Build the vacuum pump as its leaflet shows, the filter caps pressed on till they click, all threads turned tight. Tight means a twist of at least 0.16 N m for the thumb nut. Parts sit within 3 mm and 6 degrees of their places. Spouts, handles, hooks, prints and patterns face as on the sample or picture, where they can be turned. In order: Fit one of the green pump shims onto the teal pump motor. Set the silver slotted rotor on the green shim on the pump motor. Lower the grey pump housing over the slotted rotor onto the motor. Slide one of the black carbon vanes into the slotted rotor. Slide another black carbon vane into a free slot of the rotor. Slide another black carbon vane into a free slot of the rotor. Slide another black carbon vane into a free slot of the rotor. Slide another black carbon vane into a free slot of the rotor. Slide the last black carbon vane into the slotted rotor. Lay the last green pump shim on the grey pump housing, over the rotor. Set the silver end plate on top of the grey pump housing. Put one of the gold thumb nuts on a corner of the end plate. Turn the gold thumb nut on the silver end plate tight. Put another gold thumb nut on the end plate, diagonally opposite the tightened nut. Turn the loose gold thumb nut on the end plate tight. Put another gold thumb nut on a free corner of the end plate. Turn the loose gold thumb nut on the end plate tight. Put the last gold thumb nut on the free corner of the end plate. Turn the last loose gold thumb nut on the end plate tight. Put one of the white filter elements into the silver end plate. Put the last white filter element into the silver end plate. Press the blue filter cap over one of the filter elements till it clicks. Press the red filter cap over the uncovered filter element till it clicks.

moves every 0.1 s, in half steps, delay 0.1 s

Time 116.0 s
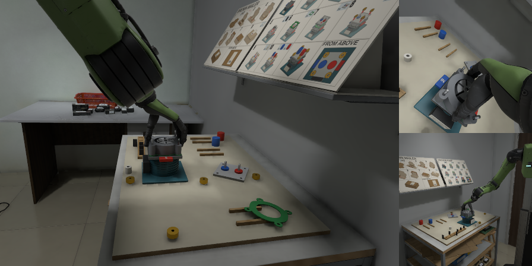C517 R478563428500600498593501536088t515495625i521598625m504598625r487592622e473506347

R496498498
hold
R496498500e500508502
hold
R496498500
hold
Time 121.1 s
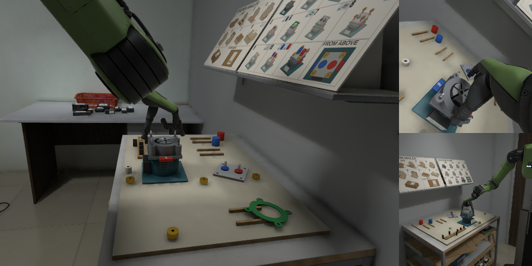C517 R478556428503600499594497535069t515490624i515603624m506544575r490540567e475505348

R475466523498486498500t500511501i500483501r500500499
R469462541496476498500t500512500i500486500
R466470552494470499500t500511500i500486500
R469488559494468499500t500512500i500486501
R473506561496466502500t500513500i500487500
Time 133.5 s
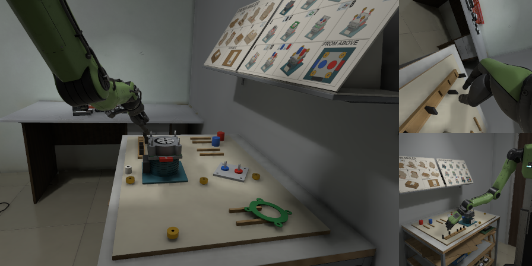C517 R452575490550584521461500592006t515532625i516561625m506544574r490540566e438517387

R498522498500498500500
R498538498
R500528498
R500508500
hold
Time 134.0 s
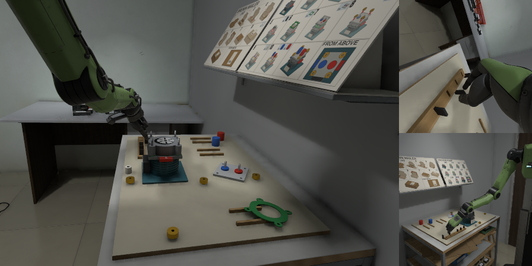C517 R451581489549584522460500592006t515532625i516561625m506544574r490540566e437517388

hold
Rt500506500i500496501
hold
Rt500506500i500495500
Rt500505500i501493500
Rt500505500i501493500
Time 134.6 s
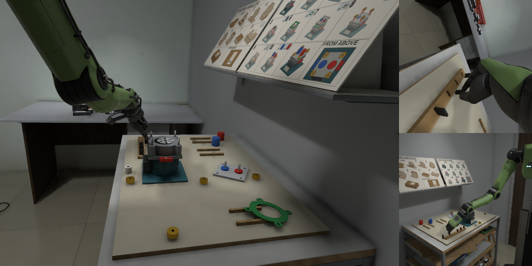C517 R451581489549584522460500592000t515539625i516556626m506544574r490540566e437517388

Rt500502499i500497499
Rt501506497i501494497m500499498r500500499
R500502500t501509496i501494497m500500497r500500497
Ri501496498m500500497
Rt501509497m500500497r500500497
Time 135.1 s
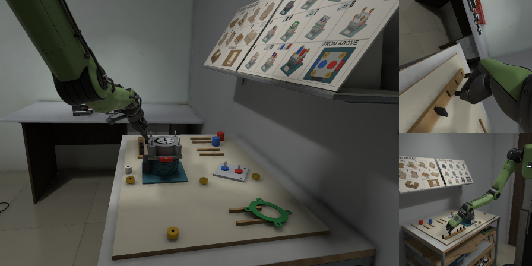C517 R451581489549584522460500592000t515538624i517552626m506544571r490540562e437517388

Ri501497498m500500497r500500497
hold
Ri500497498m500500497r500500497
R500486498
R500462498502504502500t502509497i500497498m500500497r500501498
R517444488506510505500
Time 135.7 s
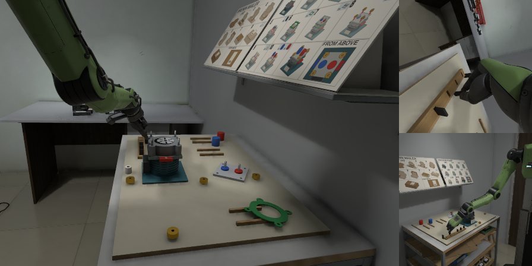C517 R451579489549584522460500592000t515538624i517552626m506544567r490540559e438517387

R548442469507520507500
R572452454507526509500m500501499r500502499
R583464447503526506500
R583474443500524502500
R581476441500524500500
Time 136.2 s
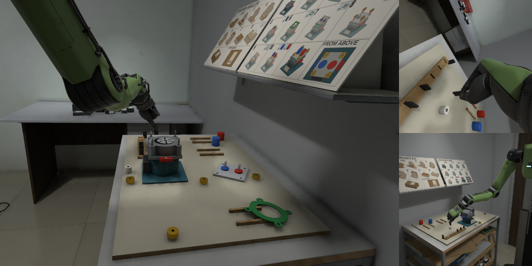C517 R467566478548586516480493598000t515537624i517552626m506545565r490543557e454516373

R578474436500524500500
R574470432498524500500
R569468427498522498500
R561466422500522498500
R548464417500522500500
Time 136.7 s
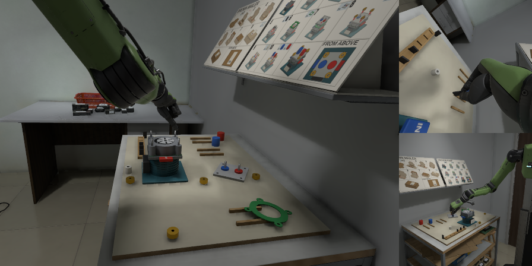C517 R487558459550586505501494600000t515537624i517552626m506545565r490543557e474506358

R532464413500520500500
R510468413502518504500
R490474414501516508500
R473484420502516514500
R464496429506516521500
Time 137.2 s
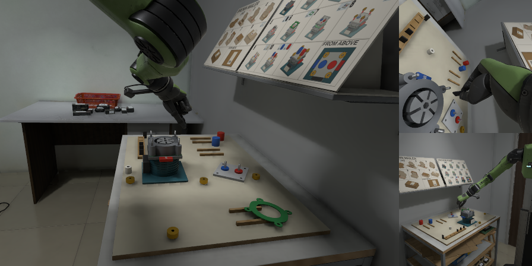C517 R490549433545589497520493598000t515537624i517552626m506545565r490543557e493483346

R468508448506514521500
R483520474502512514500
R493520491501508508500
hold
hold
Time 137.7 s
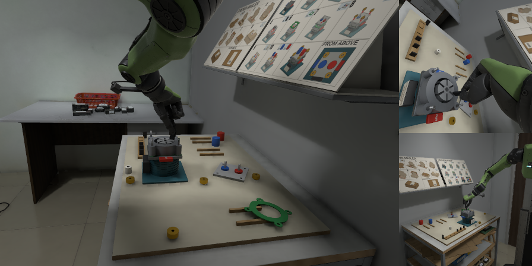C517 R485552426534594497529493595000t515537624i517552626m506545565r490543557e494479344

hold
R500502500502502502500
R500504500504508504500
R500504500505510507500
R500502502504508504500
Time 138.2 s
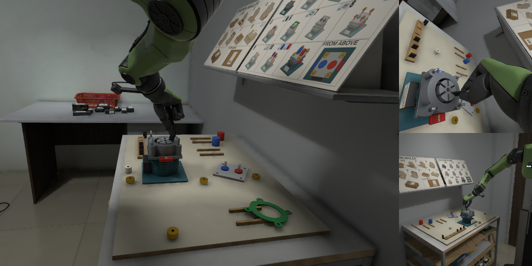C517 R485553426531595497534492594000t515537624i517552626m506545565r490543557e494480343

R500502500502504502500t503509497i501498498
R500504500502502502500
R500504500t503510498i501496498
R502504500t501507498
R502504498i500493498
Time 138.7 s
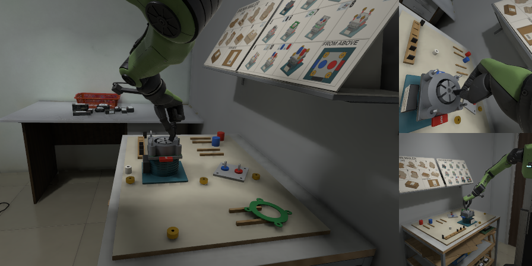C517 R485554426529596498536491593000t516541624i517556626m506545565r490543557e493481343

R502504498
R500506500500500502500
R498506500
R498506502
R496506504502500502500
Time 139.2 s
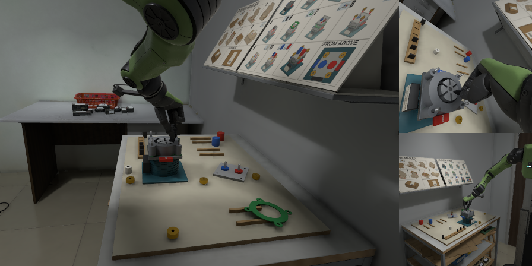C517 R485556426528596497536492593000t515540624i516555626m506545565r490543557e492482342

R494506503
R494506501500500502500
R494506501
R496506502
hold
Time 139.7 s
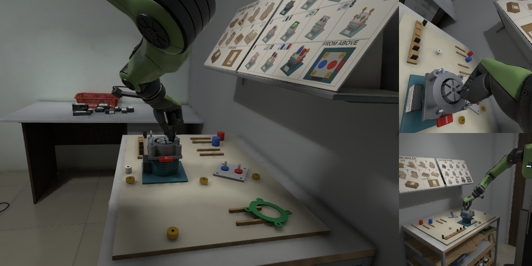C517 R484557427527596498536492593000t515540624i516555626m506545565r490543557e491485341

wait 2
Rt501503499i500496499
Rt500501500i500500501
Rt500499500i500502500
R500502500t500497500i500503500
Rt500496499i499504499
Rt500495500i499506500m500500502r500499502
Ri499504500m500498504r500499505
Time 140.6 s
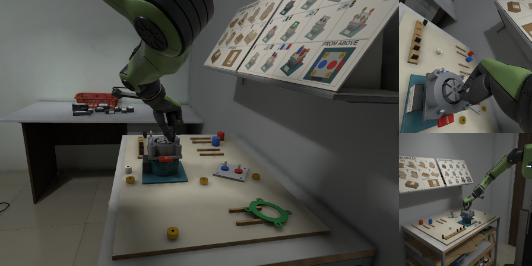C517 R484558427526596498536492593000t514536624i516558626m506545565r490543557e490485341

Rm500499503r500499505
Rm500498504r500499505
Rm500499504r500499504
Rt501499500r500499503
Rm500500502
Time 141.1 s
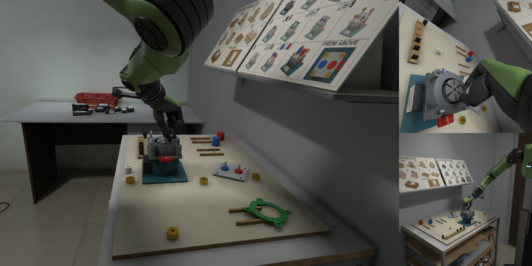C517 R484558427526596498536492593004t514533624i515561626m507542571r490541565e490485341

Rm500500502
R498490500502498500500m500501502
R498476502502496498500
R486474513501490494500
R469484529499480492500
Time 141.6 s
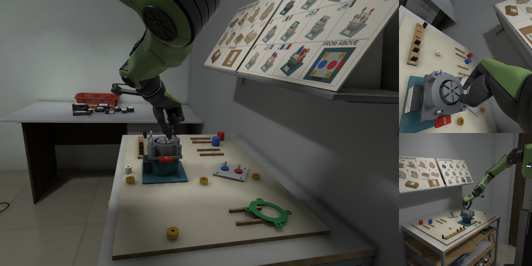C517 R482554429529596500530491595005t515532624i515561626m507543574r490540566e492482343

R455492545499472490500
R451492557499472488500
R451496563499474490500
R453508561499478492500
R453526557495478493500
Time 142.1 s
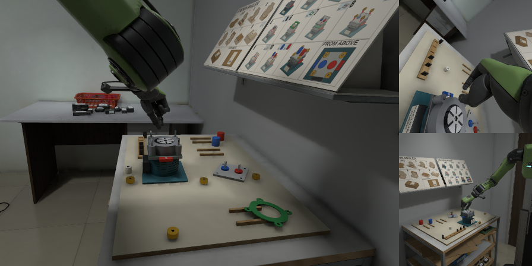C517 R470553443536593506508491599005t515532624i515561626m507543574r490540566e477503347

R450546553491478493500
R449564543490478497500
R448576532492478499500
R454574519494482501500
R465560510496486502500
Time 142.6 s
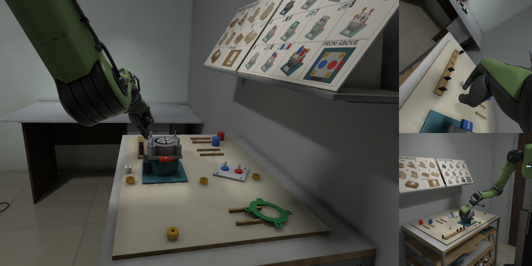C517 R457570454538592505488499599005t515532624i515561626m507543574r490540566e455518355

R479538504
R490516499500496500500
hold
R500500500500500500500
R500500500
R500510500500498500500
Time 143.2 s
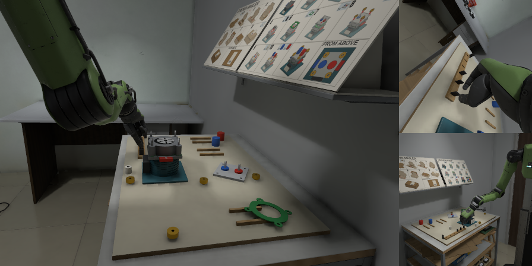C517 R454575454537593506484500599005t515532624i515561626m507543574r490540566e451520356

R500530498500496498500
R500534498500496498500
R500518500
R500504500500500500500
hold
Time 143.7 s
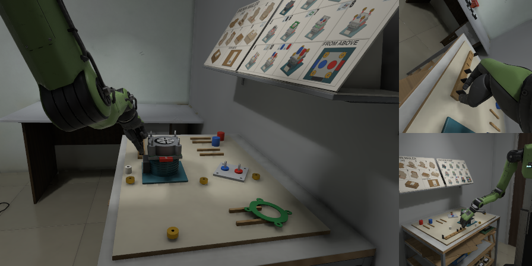C517 R454581454538592507482500598005t515532624i515561626m507543574r490540566e450521356

hold
Rt500504501i501493500
hold
Rt500504500i501492499
Rt500506499i501494499
Rt500506500
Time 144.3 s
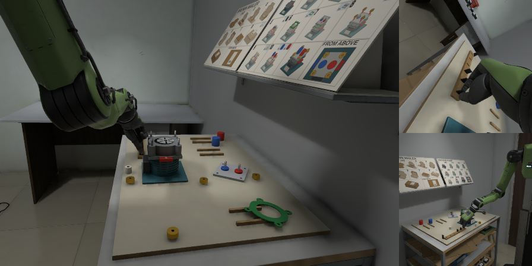C517 R454581454538592507482500598000t515536625i516554626m507543574r490540566e450521356

Rt500503499
Rt500506498i501492497m500500498r500500498
Rm500500497r500500497
Rt501508497i502491497m500500497r500500497
Rm500500497r500500497
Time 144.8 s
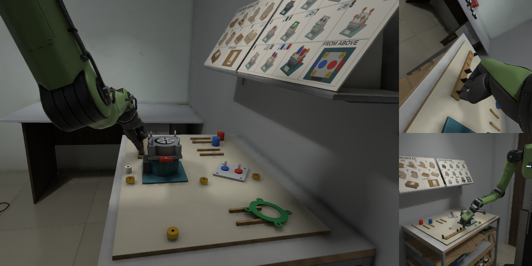C517 R454581454538592507482500598000t515538625i516552626m507543572r490540563e450521356

R498498500m500500497r500500497
R498490500m500500497r500500497e500492500
R500474500e500474500
R500458498m500500497r500501498e502460500
R500450498e502456498
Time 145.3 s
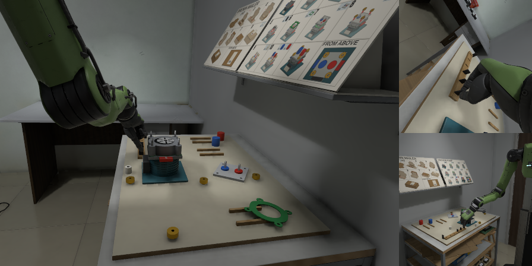C517 R454577454538592507482500598000t515538624i517552626m507544567r490540559e450516356

R500450500e502458498
R500456502t501508498m500501499r500501499e500460500
R500470500e496462502
R500488500e496476502
hold
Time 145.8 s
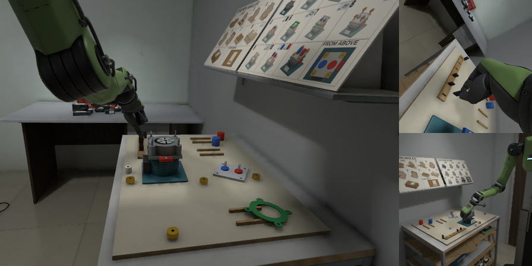C517 R454566454538592507482500598000t515538624i517552626m507544565r490542557e450506356

hold
hold
R500498500
R500496498
R510484485504496496500
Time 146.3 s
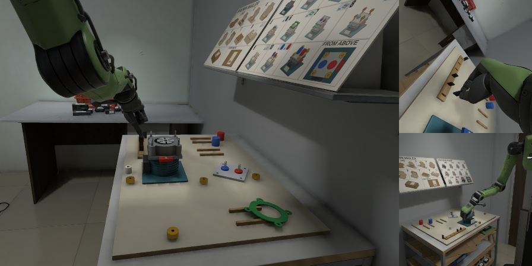C517 R454566454538592507482500598000t515538625i517552626m507544565r490542557e450506356

R523468470507494493500
R541454460511490491500
R552446454515486490500
R556448450515480492500
R556454448511476493500
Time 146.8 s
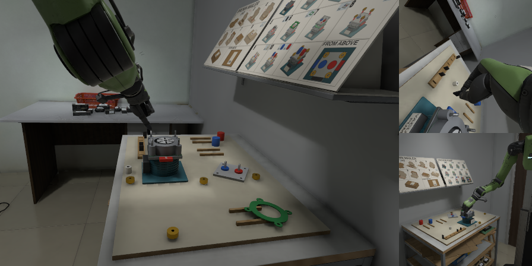C517 R466553443543588522470491595000t515538625i517552626m507544565r490542557e469494341

R548468447505470494500
R536482448498468498500
R524494448494468499500
R516502449492468501500t502508498
R509508453492470501500
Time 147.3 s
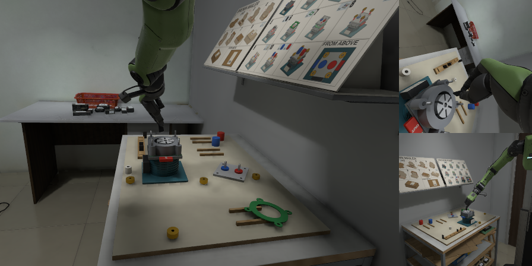C517 R475549430536587533443493582000t516538625i517552626m507544565r490542557e492467337

R505510460494472499500
R503514474500480500500
R503516490504490498500
R500510498504498498500
hold
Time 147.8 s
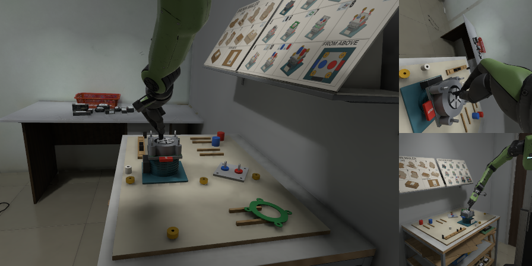C517 R475552424531587538431493572000t516538625i517553626m507544565r490542557e493464336

hold
hold
R498502500500502500500
R496502500500504500500
R494502499498506500500
R496502500498506500500
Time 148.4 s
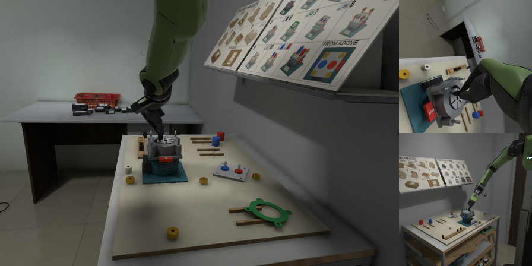C517 R475553424532587537434493574000t516538625i517553626m507544565r490542557e492465335

R498504500
R498506500500502498500
R498508500
R498508498502500498500
R500510500504500496500
